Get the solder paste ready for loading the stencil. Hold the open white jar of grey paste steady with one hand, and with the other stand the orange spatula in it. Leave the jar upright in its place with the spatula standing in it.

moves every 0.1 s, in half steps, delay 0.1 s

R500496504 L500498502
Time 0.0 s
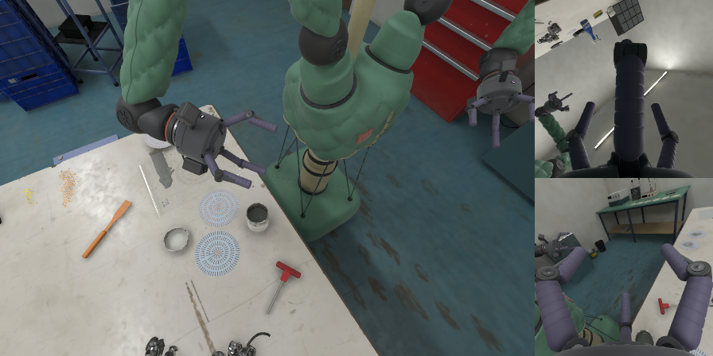C561 R501587306592507462465472410102e488515364 L636610345467507406594500467102e667523429

R484500507498502502500 L482500499500502498500
R459506512498504504500 L456502492500504496500
R421518518493514510500 L415508482501512484500
R387532524485526521489 L376516472500524470500
R363544529479538529500 L350522466500536456500
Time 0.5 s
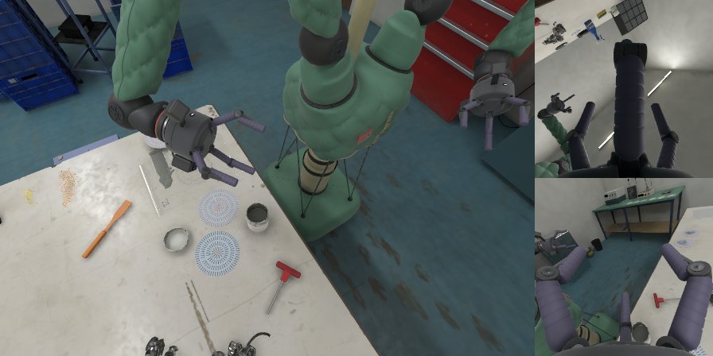C561 R491590308589510456461467414096e484517365 L625612342462510408592494462102e664523423

R353552532480544537480 L338528464497544446500
R350560534480546543500 L336532464495550440500
R352564536484546545474 L334536464493552440500
R352570538486546547500 L334538464489556440500
R354574538490544545471 L334540464485558443500
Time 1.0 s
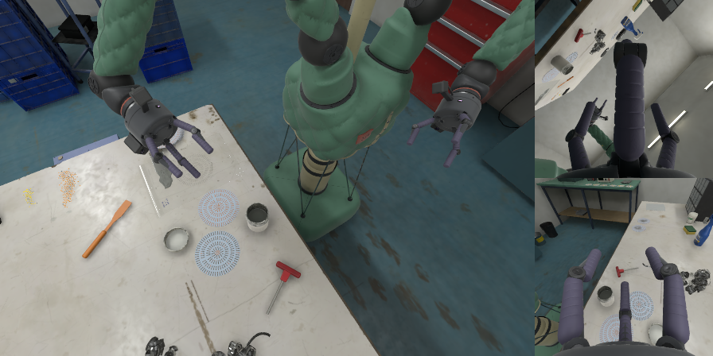C561 R462602313567524430450445433058e476521370 L593618333442526423566461436102e649522408

R354576538494542546500 L336544464483560443500
R356578537498540546471 L336546464481562443500
R356580537502540546500 L338548464477564445500
R358584537504540544477 L340550466473566447500
R358588537508540544500 L346552468471568449500
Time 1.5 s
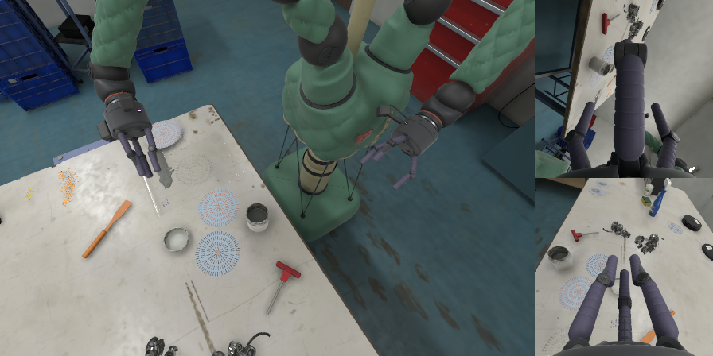C561 R433618320536538415453428448014e468528375 L561628325427544447515435425102e630525392

R360590535512538543486 L350554468469570451500
R362592533516538543500 L358556469468572454500
R364596533520538543500 L368556471468572456500
R365600531524538543500 L379556474466574458500
R369604529530540543500 L389556476464574462500
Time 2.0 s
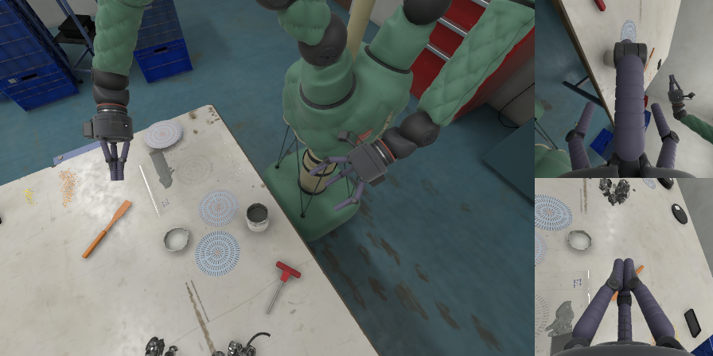C561 R405637325501552415463421451002e460538377 L532640319424560474460425447102e609532377

R373608521536540540500 L399558479464576464500
R379614514542542536500 L407560483464576466500
R398606505537536528500 L419562486469564474500
R426590494527524519500 L431560489477546481500
R455560490517514511500 L452546494488526491500
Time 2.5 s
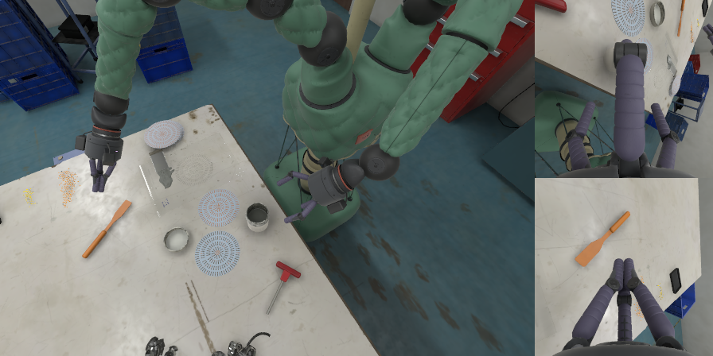C561 R382659327469567432468426441002e455549373 L514652315431572494429431490102e591544367

R480532491 L474526499494512496500
hold
R500502500
hold
hold
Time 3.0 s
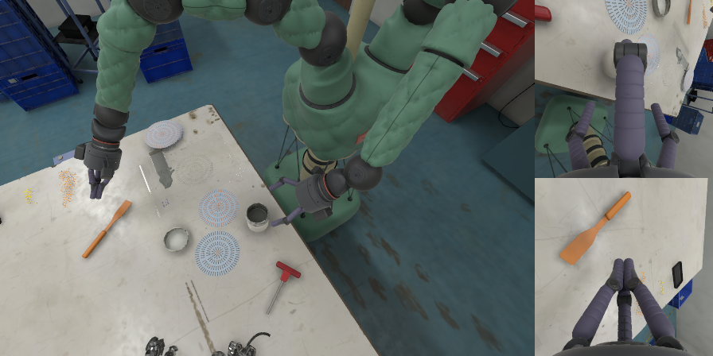C561 R380663326465568436468427440002e454552372 L511656314432573496427432496102e588548366

hold
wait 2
R502494504 L502494504
R502492504
hold
L500496504
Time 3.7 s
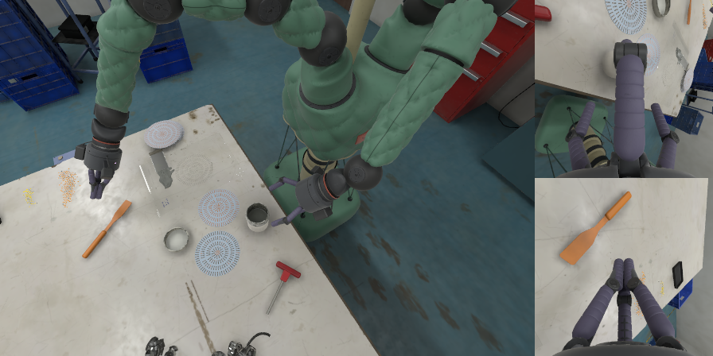C561 R380663326466568436468427440002e454552372 L511656314432573496427432496102e588547366

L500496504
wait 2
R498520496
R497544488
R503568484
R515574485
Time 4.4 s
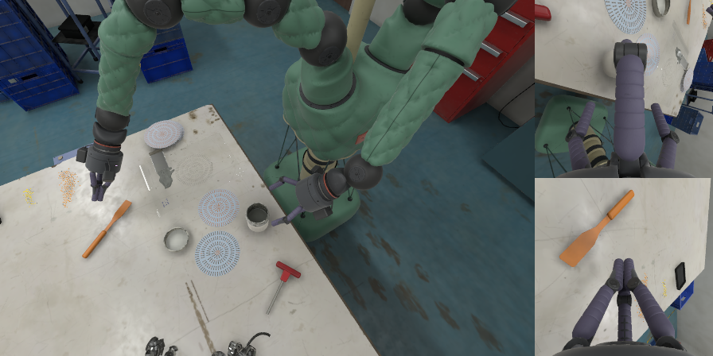C561 R379668324466568436468427440002e453557371 L511656314432573496427432496102e588547366

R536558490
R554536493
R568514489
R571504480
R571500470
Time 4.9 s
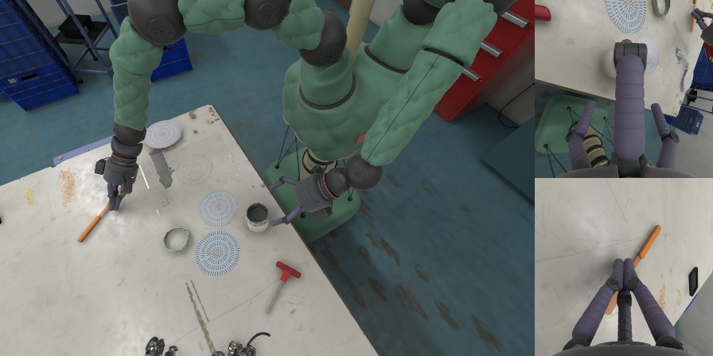C561 R388677322465568436468427440002e454560369 L511656314432573496427432496102e588547366

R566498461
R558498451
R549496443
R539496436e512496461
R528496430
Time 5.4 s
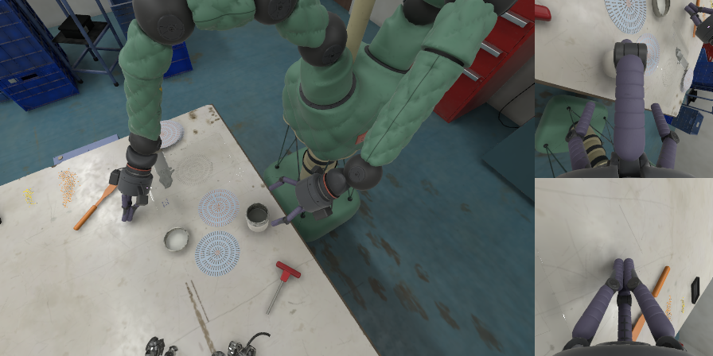C561 R400677312465568436468427440002e459557363 L511656314432573496427432496102e588547366

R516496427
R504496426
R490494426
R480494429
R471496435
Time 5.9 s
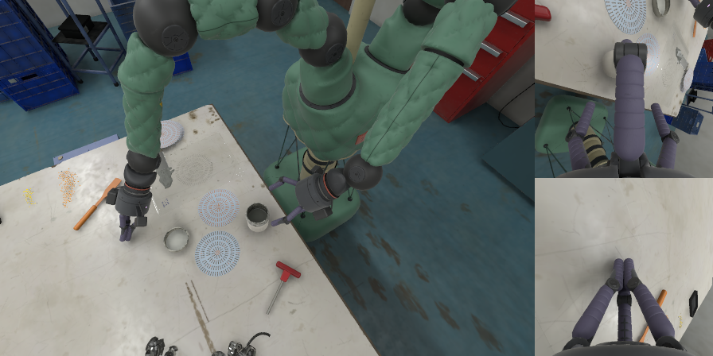C561 R401677297466568436468427440002e460558356 L511656314432573496427432496102e588547366

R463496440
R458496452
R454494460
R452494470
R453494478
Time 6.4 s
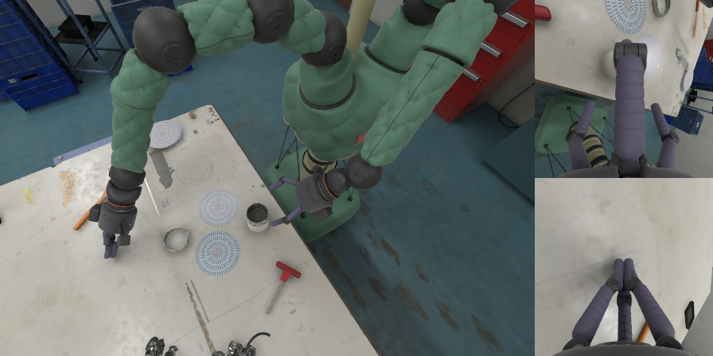C561 R394677287466568436468427439002e459563352 L511656314432573496427432496102e588547366

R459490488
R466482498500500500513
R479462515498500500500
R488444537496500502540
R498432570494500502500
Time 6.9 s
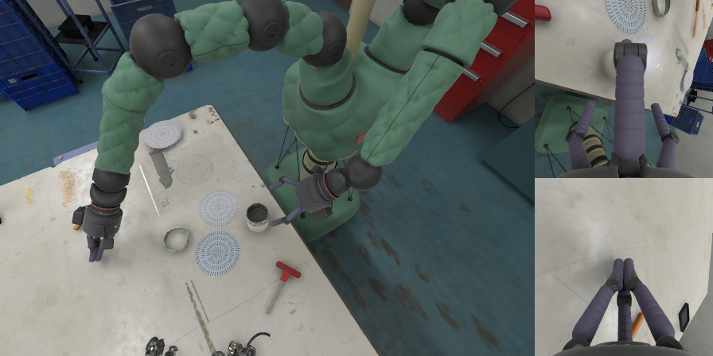C561 R386673286466568435468427440011e457563353 L510656314432573496427432496102e588547366

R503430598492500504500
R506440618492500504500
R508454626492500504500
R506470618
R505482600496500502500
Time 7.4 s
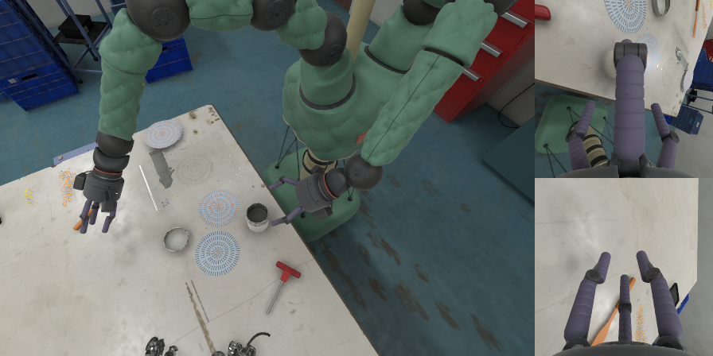C561 R387662308464564432470423444042e458552364 L511656314432573496427432496102e588547366

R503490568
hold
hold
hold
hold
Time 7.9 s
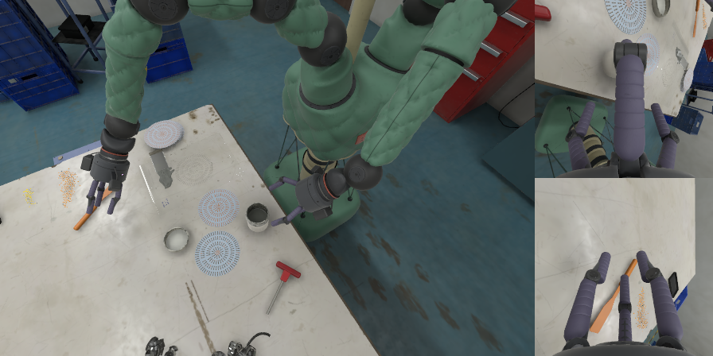C561 R387661316464563432470422444042e458550367 L511656314432573496427432496102e588547366

hold
R485498523500500500478
R468500546500500500460
R446504573502500500460
R430510590502500498460
R419520596506500496500
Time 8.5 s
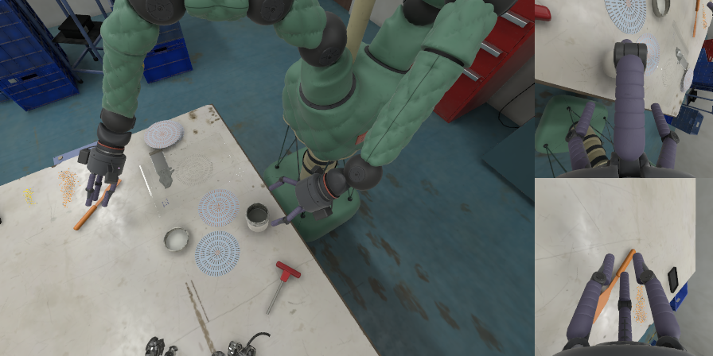C561 R380662325464564432470423444013e454553372 L511656314432573496427432496102e588547366

R415530596506500496500
R424544588508500496500
R442554575508500498500
R475558555506500498500
R506554536
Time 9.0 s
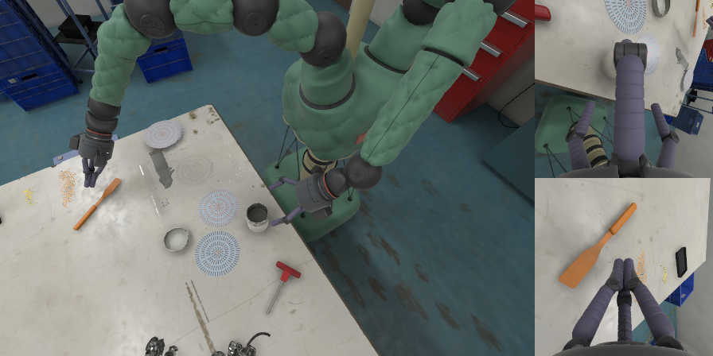C561 R366671340466568435468427440002e447566380 L510656314432573496427432496102e588547366

R535538518
R556522505
R568508493
R573502482
R569498470
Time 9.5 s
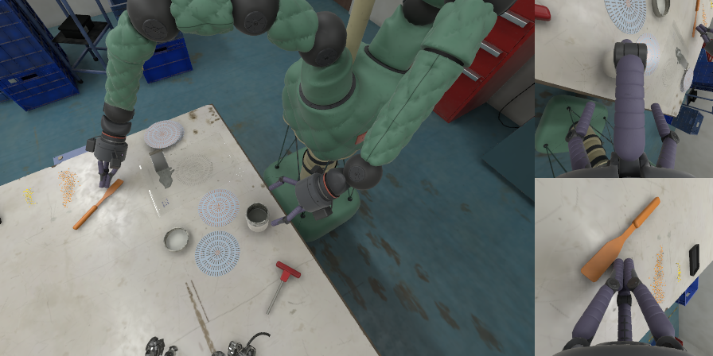C561 R375677341466568435468427440002e448564379 L511656314432573496427432496102e588547366

R564496461
R557496449
R549496443
R539498436e510490461
R526498431e506496460
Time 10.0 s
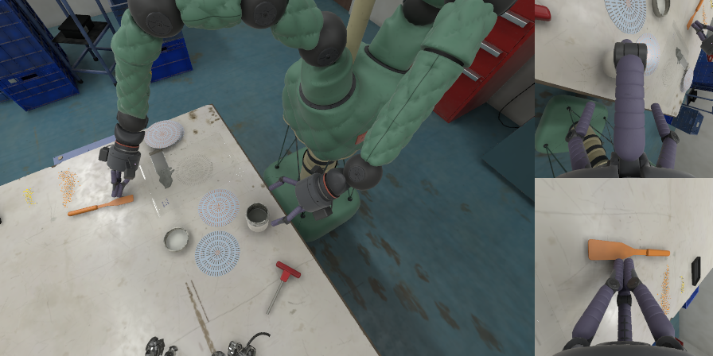C561 R386677331466568435468427440002e452560373 L511656314432573496427432496102e588547366

R514496427
R504496426
R492496428
R482496431
R471496435
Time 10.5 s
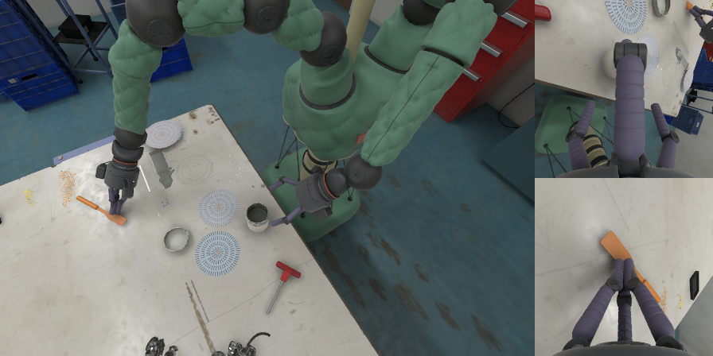C561 R387677317466568435468427439002e453561366 L511656314432573496427432496102e588547366

R463494442
R459496452
R456494460
R454496470
R457494478
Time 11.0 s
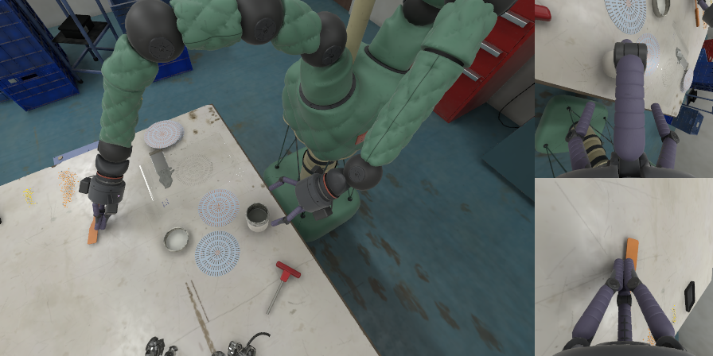C561 R379677306466568435468427439002e452566362 L511656314432573496427432496102e588547366

R461490486
R470480496500500502515
R479462515498500502500
R488442541496500502540
R496432572494500502540
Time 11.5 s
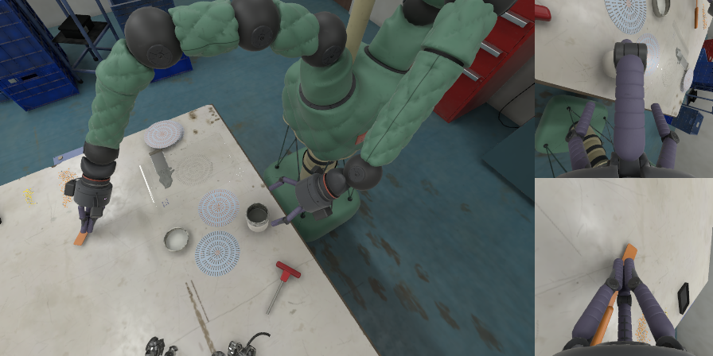C561 R373674305466568435469427440008e451568362 L510656314432573496427432496102e588547366

R501430596492500502500
R502440616492500504500
R502454624492500504500
R502470616
R501482600
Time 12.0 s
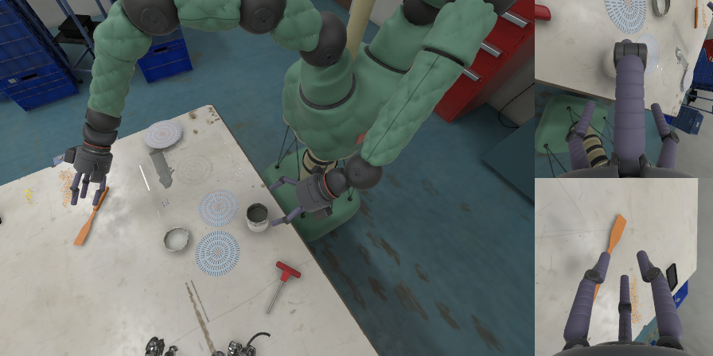C561 R373662327464564432470423444043e451556374 L511656314432573496427432496102e588547366

R501490566
R500494536498500500500
hold
hold
hold
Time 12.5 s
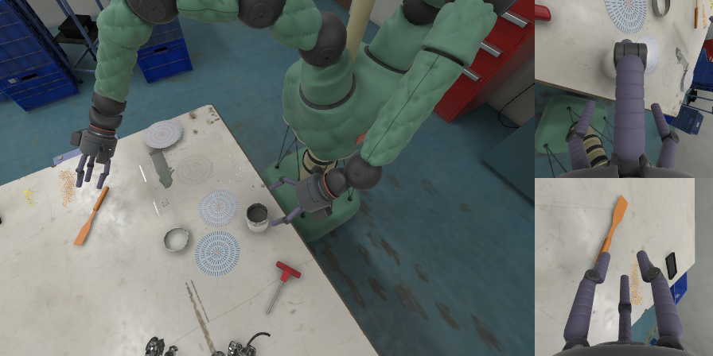C561 R372661335464563431471422444043e451555378 L511656314432573496427432496102e588547366

hold
R501518490500500500497 L482518501
R499540476 L462538500
R498562468 L444560501
R496568468 L436566499
R497558478 L446556501
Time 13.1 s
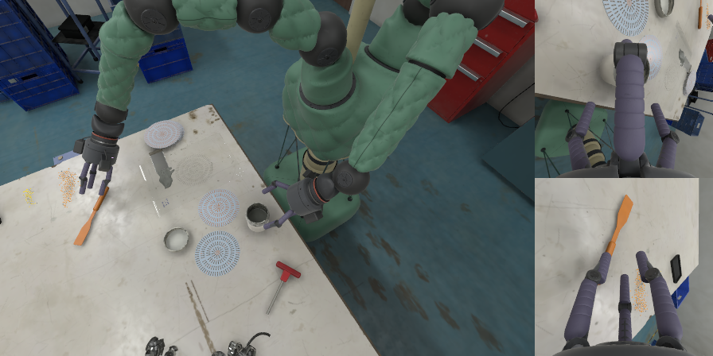C561 R372668332464563431470422444040e449560376 L504662314432573496427432496102e584552365

R499542488500500500490 L462538500498500500479
R500524498 L480520501
R504514502500500500490 L492510500498500500471
R504508504
R506506506500500502477 L500502502
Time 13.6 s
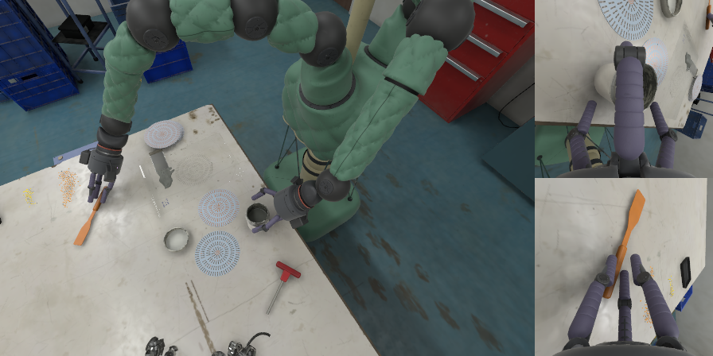C561 R372676330464563431471422444023e448568375 L498669314432573496427432496084e578561364

R504506506 L500500502
R504506504500500500500
hold
hold
hold
hold
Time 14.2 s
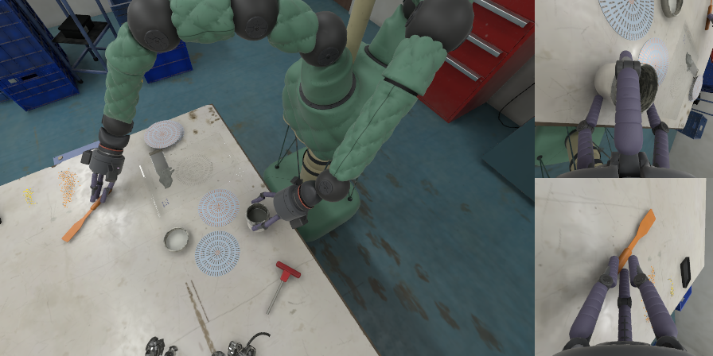C561 R372676330464563431471422444016e448568375 L498669314432573496427432496076e577561364

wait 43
R504486504
R510460501500500498500
R524420499493502486500
R542382496485506473500
R568372495475508449500
R590376491468512430500
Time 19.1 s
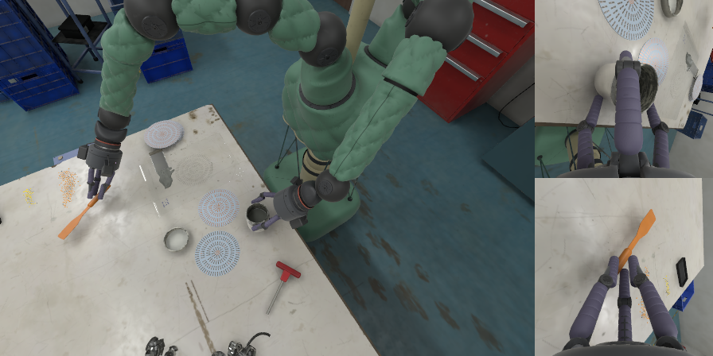C561 R376665329468563429463423448017e451555376 L498669313432573496427432496076e578561364

R606388489468512414500
R618400488473512403500
R626410488481510399500
R632420489489510396500
R638428489499508396500
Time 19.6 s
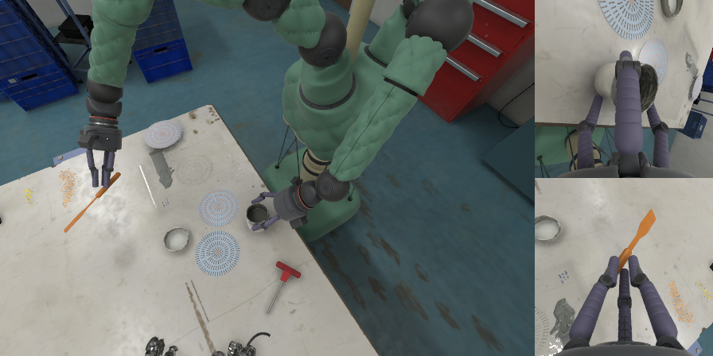C561 R397644327497560420420450466017e457541377 L498669313432573496427432496076e577561364

R640434489509508397500
R642442489517506397500
R642446491525504399500
R642452491535504402500
R642458491543502406500
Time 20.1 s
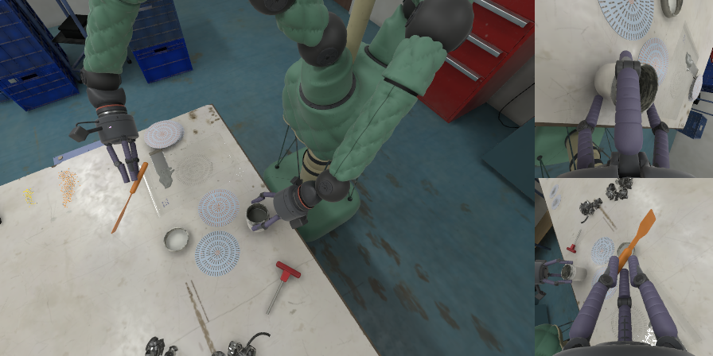C561 R424633325533556424406515471017e463532374 L498669313432573496427432496076e577561364

R642462491549500409500
R640466493556500413500
R640472495564498419500
R640476495570498424500
R646484495575496432500
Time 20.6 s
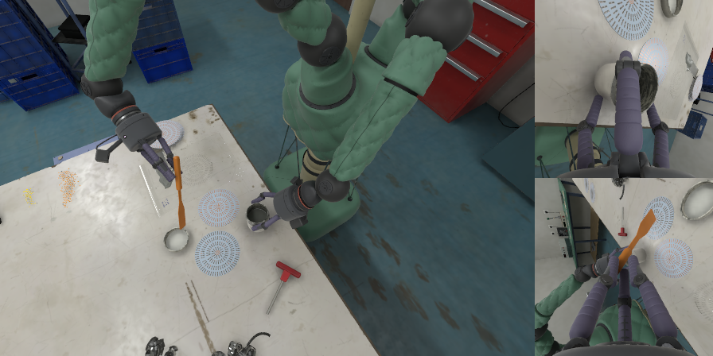C561 R452626323564552443432573489017e469528369 L498669313432573496427432496076e577561364

R646490493573496440500
R628496493558496457500
R604502497537496472500
R566502499519498487500
hold
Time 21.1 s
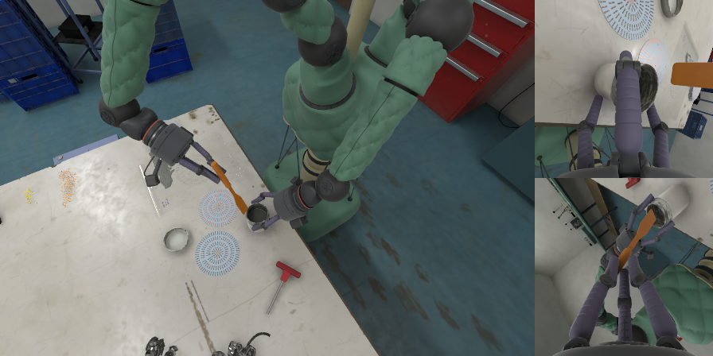C561 R475626321581547464458588520017e473526364 L498669313432573496427432496076e577561364

R514498501
hold
hold
hold
hold
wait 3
